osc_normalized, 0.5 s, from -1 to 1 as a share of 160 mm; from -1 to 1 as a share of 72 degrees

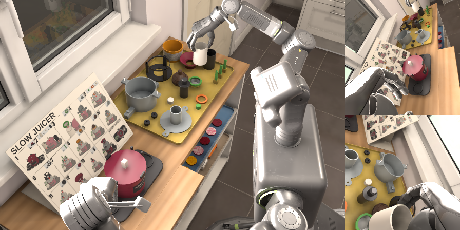R 304 -579 1018, 6 -13 -99, 93 37 0, 50, tips 15 11 124, 24 76 125, 6 77 125, -9 40 59, -21 40 53. L 461 259 1153, 0 0 -100, -20 98 0, 30, tips 15 -25 124, 24 -69 125, 6 -69 125, -10 -40 66, -21 -39 60. Base. Camera 261 667 1957, 8 -67 -74, -99 -13 0

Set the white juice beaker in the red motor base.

[0.187, 0.703, 0.112, -0.004, 0.000, -0.016, 0.27, 0.007, 0.002, 0.005, 0.000, 0.000, 0.000, 0.000, 0.000, 0.000, -0.005, 0.010, -0.009, -0.002, 0.005, -0.007, 0.001, 0.003, -0.001, 0.000, 0.000, 0.000, 0.38, 0.000, 0.000, 0.000, 0.000, 0.000, 0.000, 0.000, 0.000, 0.000, 0.000, 0.000, 0.000, 0.000, 0.000, 0.000, 0.000, 0.000, 0.000]
